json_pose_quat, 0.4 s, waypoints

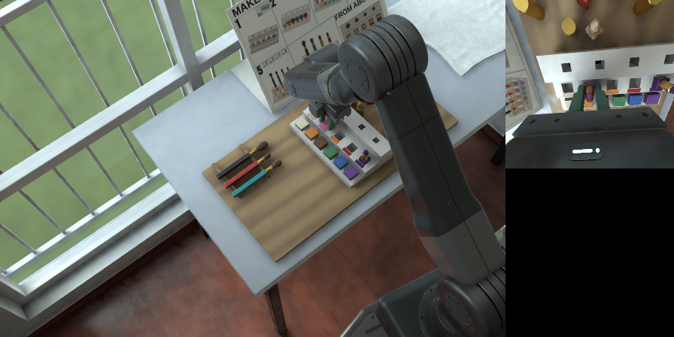R 608 -2 56, 0 -1 -100, -98 -22 0, 19. Base. Camera -56 379 1251, 46 -12 -88, -42 -90 -10
{"arm": {"position": [0.608, -0.002, 0.056], "rotation": [0.003, 0.781, -0.624, 0.005], "gripper": 0.019}, "base": [0.000, 0.000, 0.000]}

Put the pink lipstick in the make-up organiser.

{"arm": {"gripper": 0.034}}
